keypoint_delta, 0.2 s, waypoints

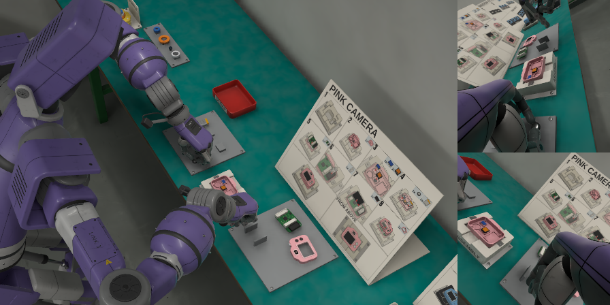R 27 1361 921, 0 100 1, 75 0 66, 0, tips 21 44 80, 17 48 125, 6 44 75, -10 40 66. L -82 1417 1163, 0 100 0, -86 0 51, 2, tips 18 -33 107, 18 -58 108, 7 -43 70, -10 -40 63. Base. Camera 1437, 0 76 64, 100 0 0

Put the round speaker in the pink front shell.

R500500500t500500500i499500500m500499500r500500500 L505487496500500500491500504t500498499i501503499m500500500r500500501 B500500500
